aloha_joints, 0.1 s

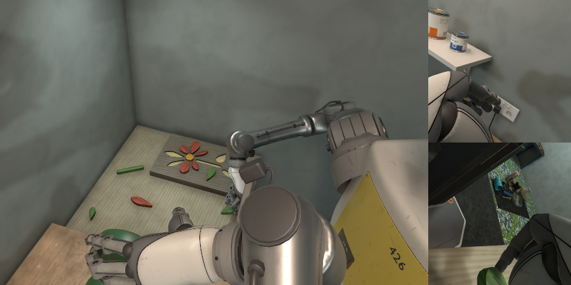R joints -37 52 9 123 95 -74 -117, 242 -421 86, 34 16 -93, -35 94 3, 17, tips 14 26 134, 16 72 135, 7 47 72, -11 44 63. L joints 95 53 -49 128 -120 88 -40, 512 -24 629, 34 -72 -60, -91 -42 0, 104, tips 9 10 133, 25 -112 135, 6 -113 135, -11 -113 131. Torso joints 886. Camera 475 233 1039, -15 -71 -69, -99 13 9
[1.663, 0.917, -0.855, 2.242, -2.092, 1.543, -0.698, 1.00, 0.009, 0.010, 0.133, 0.025, -0.112, 0.135, 0.006, -0.113, 0.135, -0.011, -0.113, 0.131, -0.640, 0.915, 0.159, 2.138, 1.650, -1.291, -2.045, 0.17, 0.014, 0.026, 0.134, 0.016, 0.072, 0.135, 0.007, 0.047, 0.072, -0.011, 0.044, 0.063, 0.886]

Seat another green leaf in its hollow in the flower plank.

[1.664, 0.917, -0.855, 2.241, -2.091, 1.544, -0.698, 1.00, 0.009, 0.010, 0.133, 0.025, -0.112, 0.135, 0.006, -0.113, 0.135, -0.011, -0.113, 0.131, -0.714, 0.872, 0.258, 2.139, 1.655, -1.203, -1.918, 0.03, 0.014, 0.037, 0.132, 0.018, 0.061, 0.132, 0.007, 0.047, 0.069, -0.011, 0.045, 0.061, 0.886]
